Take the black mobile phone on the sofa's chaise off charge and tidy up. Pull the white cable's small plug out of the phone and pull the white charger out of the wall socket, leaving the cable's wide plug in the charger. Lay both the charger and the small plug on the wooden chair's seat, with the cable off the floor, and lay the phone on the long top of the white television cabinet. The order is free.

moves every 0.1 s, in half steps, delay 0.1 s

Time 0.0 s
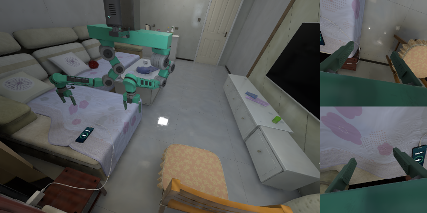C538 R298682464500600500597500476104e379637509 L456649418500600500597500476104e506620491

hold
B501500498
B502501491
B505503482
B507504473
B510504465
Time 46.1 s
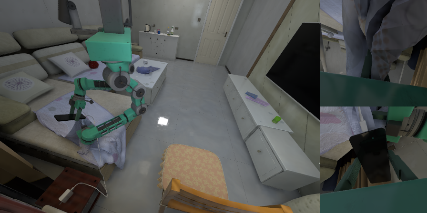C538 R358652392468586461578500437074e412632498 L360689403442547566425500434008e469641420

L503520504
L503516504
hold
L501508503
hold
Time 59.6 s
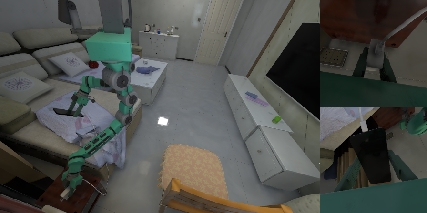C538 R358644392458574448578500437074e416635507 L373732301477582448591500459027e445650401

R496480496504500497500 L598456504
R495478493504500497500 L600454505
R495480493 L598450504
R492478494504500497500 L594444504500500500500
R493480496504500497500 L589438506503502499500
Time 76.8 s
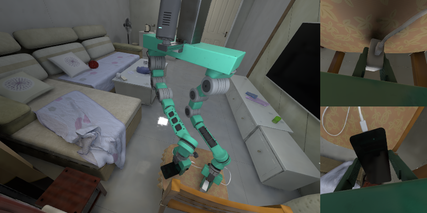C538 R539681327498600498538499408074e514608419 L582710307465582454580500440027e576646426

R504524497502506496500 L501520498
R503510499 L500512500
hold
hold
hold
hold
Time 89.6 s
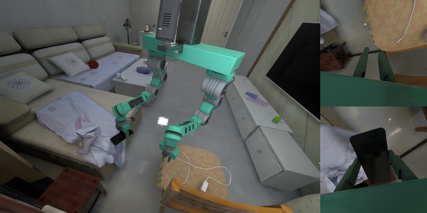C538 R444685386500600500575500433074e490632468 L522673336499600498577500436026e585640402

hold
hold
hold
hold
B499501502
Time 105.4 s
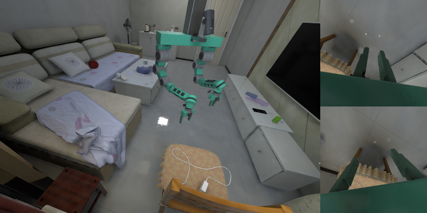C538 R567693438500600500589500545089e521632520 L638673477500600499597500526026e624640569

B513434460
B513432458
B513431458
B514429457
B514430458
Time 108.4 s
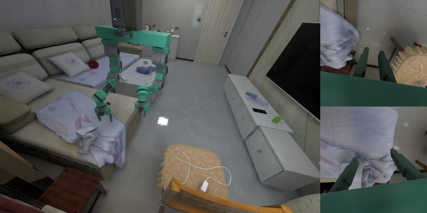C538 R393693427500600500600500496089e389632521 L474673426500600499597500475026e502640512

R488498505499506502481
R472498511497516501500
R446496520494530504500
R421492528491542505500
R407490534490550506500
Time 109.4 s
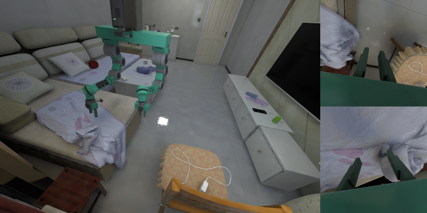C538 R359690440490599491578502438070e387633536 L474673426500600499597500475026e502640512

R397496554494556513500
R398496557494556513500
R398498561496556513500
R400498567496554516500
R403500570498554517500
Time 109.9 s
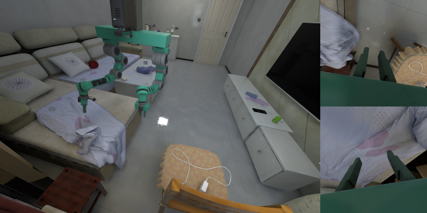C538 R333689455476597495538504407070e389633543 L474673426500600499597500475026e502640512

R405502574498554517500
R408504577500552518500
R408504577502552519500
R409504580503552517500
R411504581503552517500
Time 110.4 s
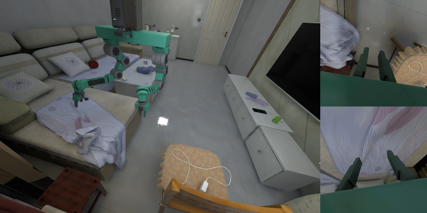C538 R309689474462592509490506401070e389634545 L474673426500600499597500475026e502640512

R411504581502552519500
R412504579502552519500
R418504575503550517500
R426502568502544514500
R446500549501532512500
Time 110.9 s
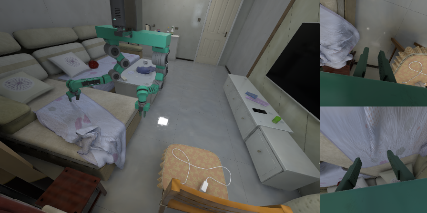C538 R287690495458586529447502415070e385635540 L474673426500600499597500475026e502640512

R466502532501522507500
R487502513
hold
hold
hold
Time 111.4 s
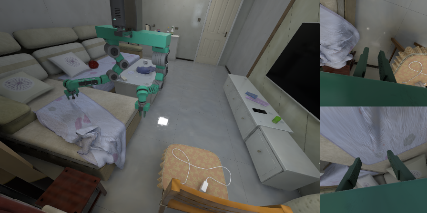C538 R281690501459584535436500423070e381635537 L474673426500600499597500475026e502640512

R498500499
R498504499e500508500 L500504500
R500518500e500524500 L500518500e500518500
R502532501e502536501 L500532500e500530500
R502536501e500538500 L500536500e500536500
R500526500e500526500 L500526500e500526500
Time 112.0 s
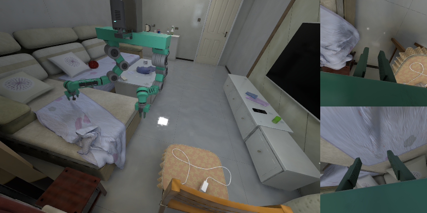C538 R281694501458584535436500423070e381639537 L474677426500600499597500475026e502643512

L500510500e500510500
Le500500500
hold
hold
hold
R494510504
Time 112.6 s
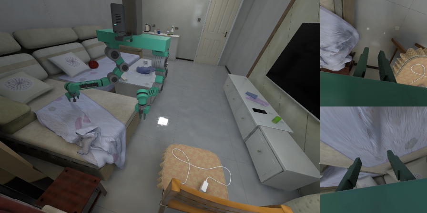C538 R281697501458584535436500423070e381642537 L474680426500600499597500475026e502646512

R487520505
R476536508
R466548510501500503500
R464558514
R464556514
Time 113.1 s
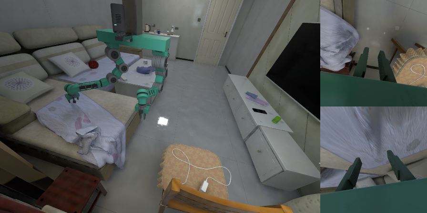C538 R276704502458584535436500423070e378644536 L474680426500600499597500475026e502646512

R470552512
R477544511
R482534509
R487530509
R489528508
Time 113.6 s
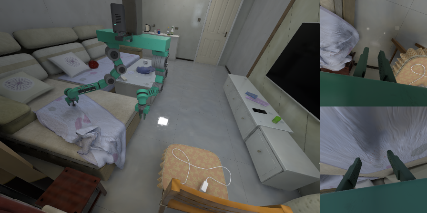C538 R269716505458584535436500423070e373646534 L474680426500600499597500475026e502646512

R490526506
R492524507
R493520505
R496512504
hold
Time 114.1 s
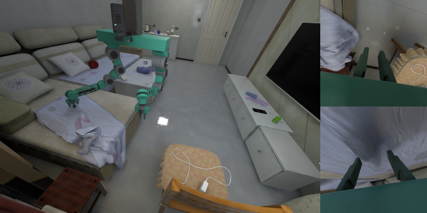C538 R266723507458584535436500423070e371647533 L474680426500600499597500475026e502646512

hold
R500500500
hold
R500500500500500500490
R500500500500500500490
R500500500500500500490
hold
R500500500500500500460
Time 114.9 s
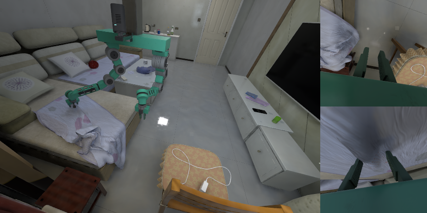C538 R266724507458584535436500423060e371647533 L474680426500600499597500475026e502646512

R500500500500500500460
R500500500500500500460
R500500500500500500460
R500500500500500500490
R500500500500500500490
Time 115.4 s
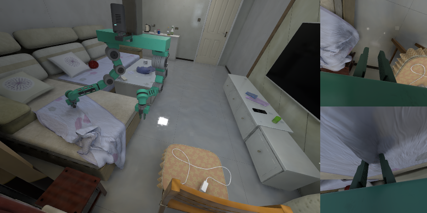C538 R266724507458584535436500423025e371647533 L474680426500600499597500475026e502646512

R500500500500500500490
R500500500500500500493
R500500500500500500491
R500500500500500500490
R500500500500500500490
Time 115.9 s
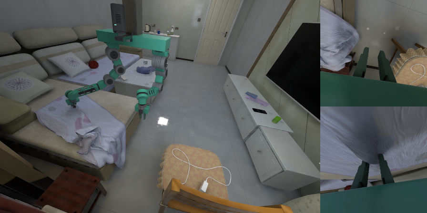C538 R266724507458584535436500423022e371647533 L474680426500600499597500475026e502646512

R500500500500500500491
R500500500500500500492
R500500500500500500492
R500500500500500500492
R500500500500500500493
hold
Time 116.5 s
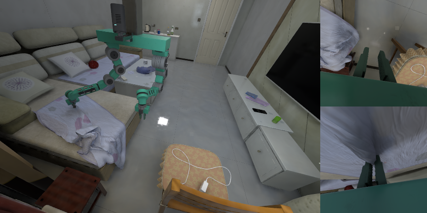C538 R266724507458584535436500423007e371647533 L474680426500600499597500475026e502646512

hold
hold
hold
R500500500500500500490
hold
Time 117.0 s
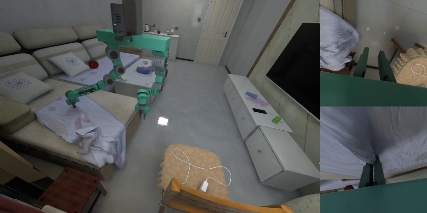C538 R266724507458583535436500423005e371647533 L474680426500600499597500475026e502646512

hold
hold
R496500504
R487500513
R478498522
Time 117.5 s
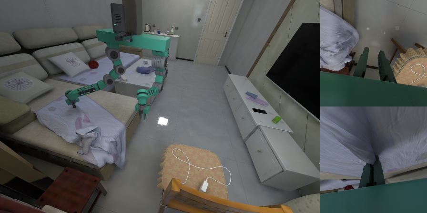C538 R266724508458584535436500423004e371647533 L474680426500600499597500475026e502646512

R470498530501500503500
R465498534
R464500536503500504500
R462496537
R462498537
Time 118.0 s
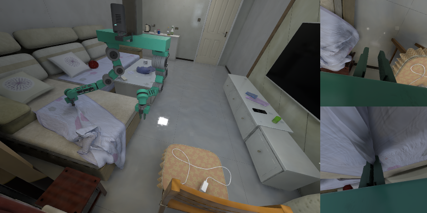C538 R258723515456583536436500423004e368646533 L474680426500600499597500475026e502646512

R461500539504498502500
R461498539503498504500
R461496539503500504500
R460496540503500504500
R458496539
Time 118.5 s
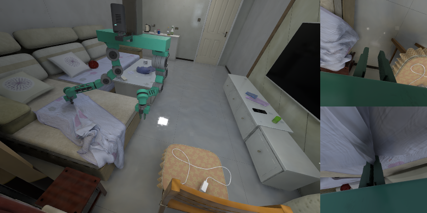C538 R249723524455582536437500422004e363646534 L474680425500600499597500475026e502646512

R458496539503500504500
R458496539503500504500
R458496539503498504500
R459496538503498504500
R459496538503500504500
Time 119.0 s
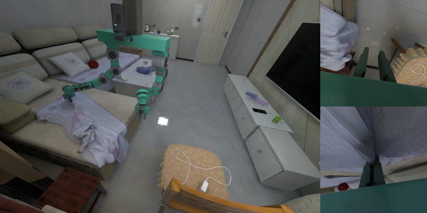C538 R240723533453580537438500422004e357645534 L474680425500600499597500475026e502646512

R458494539502500505500
R458496539
R457496541503500504500
R458496539503500504500
R460494536503498504500
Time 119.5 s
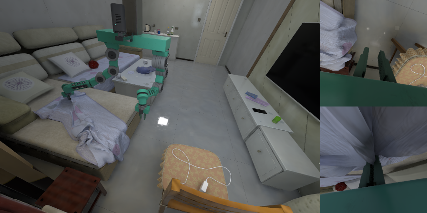C538 R231723542452579538438500422004e350643536 L474680425500600499597500475026e502646512

R464494531503498504500
R474496525
hold
hold
hold
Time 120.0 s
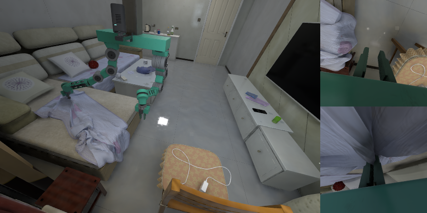C538 R226723547451578538439500421004e345641537 L474680426500600499597500475026e502646512

hold
hold
hold
hold
hold
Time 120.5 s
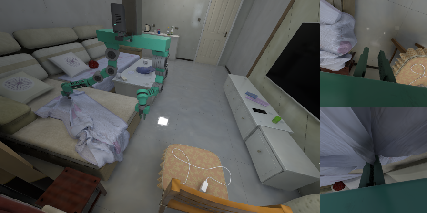C538 R226723547451578538439500421004e345641537 L474680425500600499597500475026e502646512

hold
hold
hold
hold
hold
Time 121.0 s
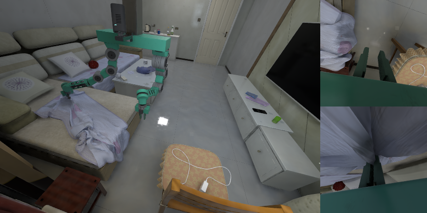C538 R226723547451578538439500421004e345641537 L474680425500600499597500475026e502646512

hold
hold
hold
hold
hold
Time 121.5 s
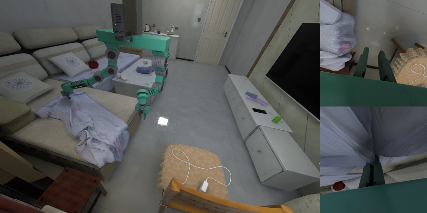C538 R226723547451578538439500421004e345641537 L474680425500600499597500475026e502646512

hold
R494496504502500501540
hold
hold
hold
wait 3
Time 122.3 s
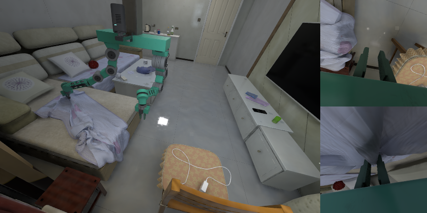C538 R225722548450578539439500421020e344641537 L474680426500600499597500475026e502646512

hold
hold
hold
R501502503
R504494502
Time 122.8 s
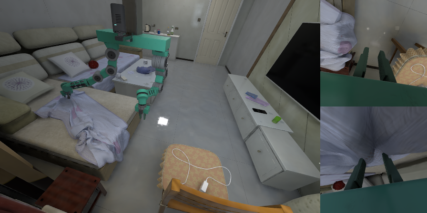C538 R225722547450578539439500421044e344641537 L474680425500600499597500475026e502646512

R505482498
R510460494
R514442489
R518430487
R521430486
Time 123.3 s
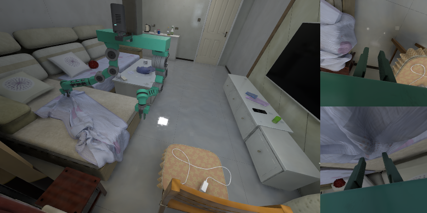C538 R227712546450578539439500421045e349641537 L474680426500600499597500475026e502646512

R529434492500498500500
R539438497498496499500
R562450511497492496500
R582464523496486494500
R600476532497482492500
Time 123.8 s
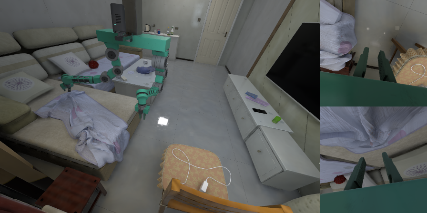C538 R238697545449579535442499418045e361642539 L473680426500600499597500475026e502646512

R605482536497480492500
R601484535497482492500
R593486533497484492500
R572488527496486494500
R547494517497490496500
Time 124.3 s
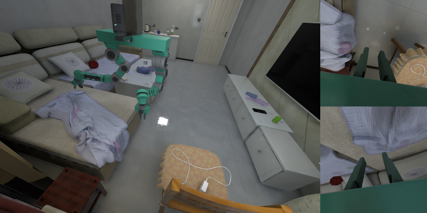C538 R264692553449583525456500410045e388643544 L474680426500600499597500475026e502646512

R524498510
R509500504
hold
hold
hold
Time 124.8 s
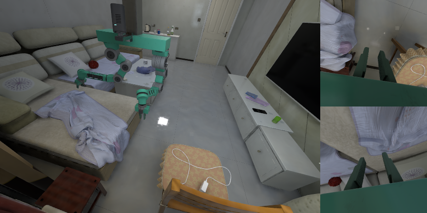C538 R268691555449583522459500409045e395643544 L474680426500600499597500475026e502646512

R496506503500494496525
R493512505501484489500
R484520510500472482500
R479528514502460474500
R476532517503454470500
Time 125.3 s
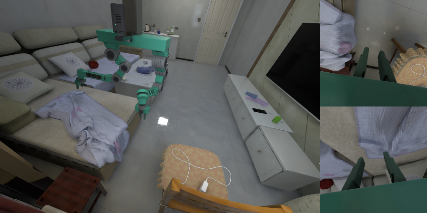C538 R266695556455588516473503404055e391643544 L474680426500600499597500475026e502646512

R478534518502452470500
R478536518502452470500
R479536521503450468500
R480534523503450468500
R478532522502452470500
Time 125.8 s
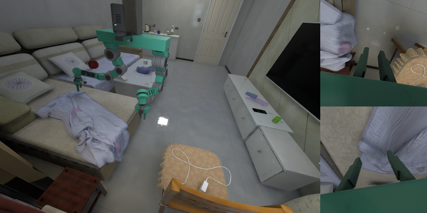C538 R260704561477597503518507402070e371641546 L474680426499600499597500475026e502646512

R480534522503456472500
R484536519502460474500
R489536513503472481500
R494534508503484490500
R499538502
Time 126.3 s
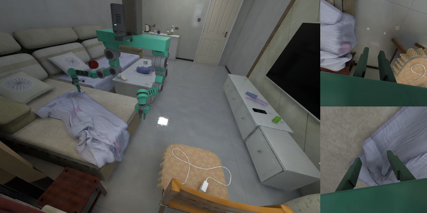C538 R256713566499600500550501414070e350636550 L474680426499600499597500475026e502646512

R502540501
R500540500
R499538502
R497532501
R500528500
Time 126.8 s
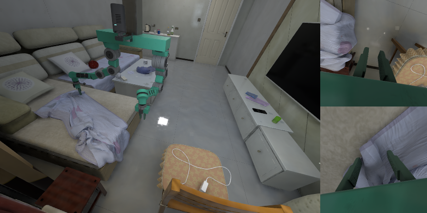C538 R256723566500600501552501414070e347638551 L474680426500600499597500475026e502646512

R500516500
hold
hold
R500500500500500500490
R500500500500500500490
R500502500500500500490
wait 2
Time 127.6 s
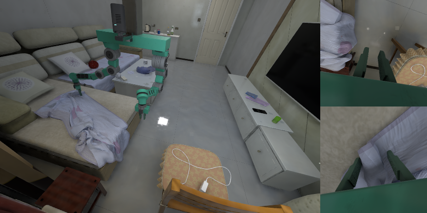C538 R256725566499600500551501414070e347638551 L474680426500600499597500475026e502646512

R500500500500500500490
R500500500500500500490
R500500500500500500490
R500500500500500500460
R500500500500500500490
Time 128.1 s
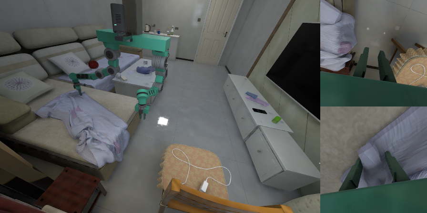C538 R256726566500600500551501414056e347638551 L474680426500600499597500475026e502646512

R500500500500500500460
R500500500500500500460
R500500500500500500460
R500500500500500500460
R500500500500500500490
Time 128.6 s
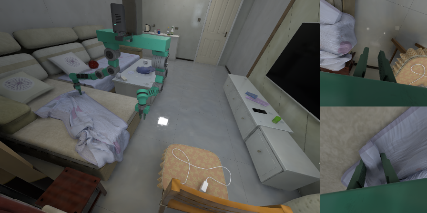C538 R256726566500600500551501414033e347638551 L474680426500600499597500475026e502646512

R500500500500500500490
R500498500500500500490
R500498500500500500493
R500500500500500500494
R500500500500500500495
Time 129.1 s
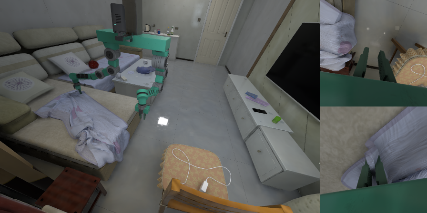C538 R256725566500600500551500414010e347638551 L474680426500600499597500475026e502646512

R500500500500500500495
R500500500500500500495
R499498502
R493488505500500504500
R486472511502500510500
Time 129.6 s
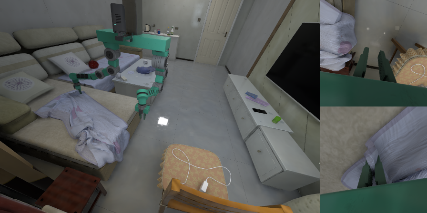C538 R256725566499600500551501414008e347638551 L474680426500600499597500475026e502646512

R478452518505500516500
R471434526509500522500
R465422530509500527500
R462420532511500528500
R455424536511500528500
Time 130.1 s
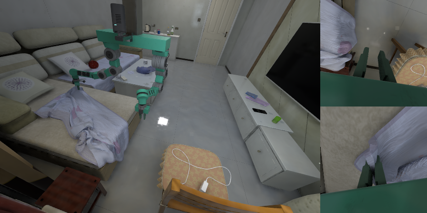C538 R250711572482598505550514414008e353639551 L474680426500600499597500475026e502646512

R449426540510500529500
R442436545510500529500
R437444551513500529500
R432454556512500526500
R427462557512502526500
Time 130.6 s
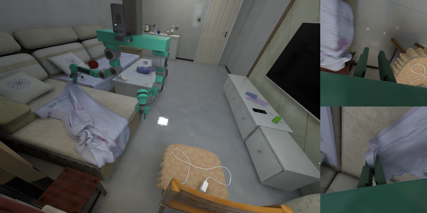C538 R236695582460591513545532417008e354639552 L474680425500600499597500475026e502646512

R426470559510502525500
R423470560510500525500
R426474559508500524500
R425472561510502525500
R426476559510502525500
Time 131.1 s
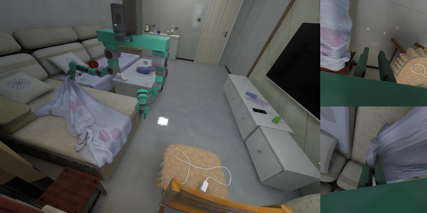C538 R218688597443580519538546419008e345636557 L474680425500600499597500475026e502646512

R423472560510502525500
R426474559509502522500
R426470559511502523500
R427472557510502525500
R430474555509502522500
